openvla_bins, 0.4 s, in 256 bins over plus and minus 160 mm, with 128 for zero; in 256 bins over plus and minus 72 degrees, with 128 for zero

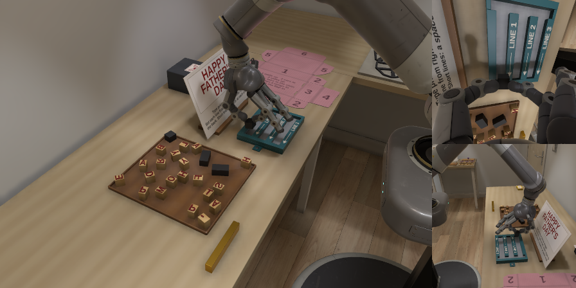R 102 -71 1102, 21 83 51, 84 11 -53, 16, tips 0 -22 158, 30 109 169, 0 18 161, -30 104 171. Camera 697, 0 -78 -63

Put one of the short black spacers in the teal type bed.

129 129 131 127 128 128 3 128 128 128 128 128 128 128 128 128 128 128 128
